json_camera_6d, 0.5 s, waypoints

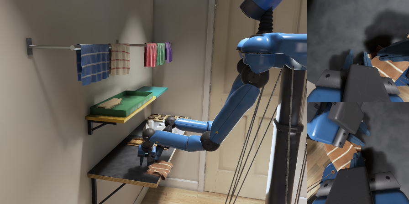R 15 325 1585, -39 90 -18, -64 -13 76, 2. L -49 348 1565, -13 78 62, 99 11 6, 28. Base. Camera 1468, 2 -98 -22
{"right": {"position": [0.015, 0.325, 1.585], "rotation": [-0.661, -0.413, -0.626, -0.638, -0.129, 0.759], "gripper": 0.002}, "left": {"position": [-0.049, 0.348, 1.565], "rotation": [0.018, -0.619, 0.785, 0.992, 0.112, 0.065], "gripper": 0.028}, "base": [0.000, 0.000, 0.000]}

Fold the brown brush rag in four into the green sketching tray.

{"right": {"position": [0.015, 0.325, 1.585], "rotation": [-0.663, -0.409, -0.627, -0.637, -0.130, 0.759], "gripper": 0.000}, "left": {"position": [-0.050, 0.352, 1.566], "rotation": [0.018, -0.620, 0.785, 0.992, 0.111, 0.065], "gripper": 0.028}, "base": [-0.001, 0.000, 0.000]}
